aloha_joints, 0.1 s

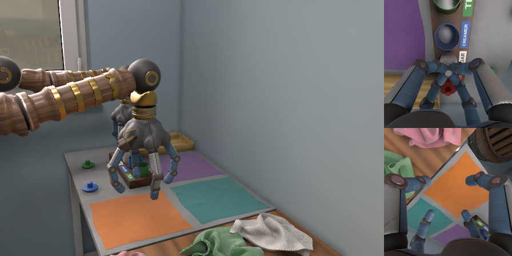R joints -17 12 0 91 0 -102 -81, 602 -80 939, 0 0 -100, -14 99 0, 110, tips 0 -65 179, 65 0 178, 0 65 178, -64 0 179. L joints 7 14 10 78 -2 -92 37, 629 381 870, 0 0 -100, -60 -80 0, 12, tips 0 17 176, 15 0 174, 0 -15 174, -16 0 175. Torso joints 629. Base. Camera 447 -871 1341, 32 90 -30, 95 -33 3
[0.114, 0.249, 0.176, 1.356, -0.043, -1.598, 0.645, 0.06, 0.000, 0.017, 0.176, 0.015, 0.000, 0.174, 0.000, -0.015, 0.174, -0.016, 0.000, 0.175, -0.304, 0.201, 0.005, 1.582, 0.000, -1.778, -1.417, 0.56, 0.000, -0.065, 0.179, 0.065, 0.000, 0.178, 0.000, 0.065, 0.178, -0.064, 0.000, 0.179, 0.629, 0.000, 0.000, 0.000]

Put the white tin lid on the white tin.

[0.113, 0.245, 0.175, 1.368, -0.043, -1.607, 0.647, 0.00, 0.000, 0.011, 0.172, 0.003, 0.000, 0.168, 0.000, -0.005, 0.168, -0.002, -0.001, 0.167, -0.304, 0.200, 0.005, 1.585, 0.000, -1.780, -1.417, 0.56, 0.000, -0.064, 0.179, 0.065, 0.000, 0.178, 0.000, 0.065, 0.178, -0.064, 0.000, 0.178, 0.628, 0.000, 0.000, 0.000]
